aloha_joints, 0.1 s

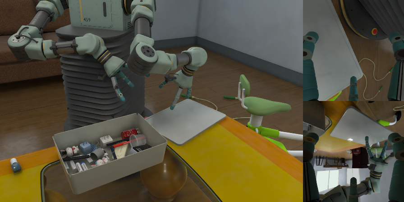R joints 64 0 -96 114 -149 61 127, 265 246 623, -8 72 -69, -90 26 36, 142, tips 0 -82 147, 71 41 147, -71 41 147. L joints 66 12 122 129 -42 -111 -42, 101 392 523, -14 -38 -92, -30 -87 40, 142, tips 0 82 147, 71 -41 147, -71 -41 147. Torso joints 111. Camera 1197 599 1062, -85 -25 -46, -29 96 2
[1.149, 0.204, 2.128, 2.255, -0.738, -1.933, -0.726, 1.00, 0.000, 0.082, 0.147, 0.071, -0.041, 0.147, -0.071, -0.041, 0.147, 1.122, 0.006, -1.668, 1.997, -2.597, 1.064, 2.210, 1.00, 0.000, -0.082, 0.147, 0.071, 0.041, 0.147, -0.071, 0.041, 0.147, 0.111]

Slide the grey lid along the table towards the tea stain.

[1.124, 0.009, 2.203, 2.409, -0.632, -1.912, -0.861, 1.00, 0.000, 0.082, 0.147, 0.071, -0.041, 0.146, -0.070, -0.041, 0.147, 1.131, 0.037, -1.665, 2.014, -2.575, 1.053, 2.197, 1.00, 0.000, -0.082, 0.147, 0.071, 0.041, 0.146, -0.071, 0.041, 0.147, 0.111]
